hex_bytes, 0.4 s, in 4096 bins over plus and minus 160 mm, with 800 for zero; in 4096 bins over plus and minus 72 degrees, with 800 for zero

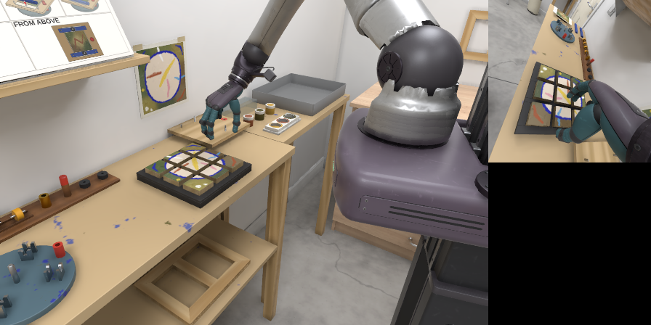R -51 404 905, -2 100 -1, -82 -3 -57, 68, tips 15 5 124, 23 88 125, 7 88 125, -10 40 66, -22 39 59. Base. Camera 1385, 1 49 87, 100 -2 0

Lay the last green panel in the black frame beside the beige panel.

A7C5C874181A7EAAFC4AC800800800800800800800800800800800800800800800800800800
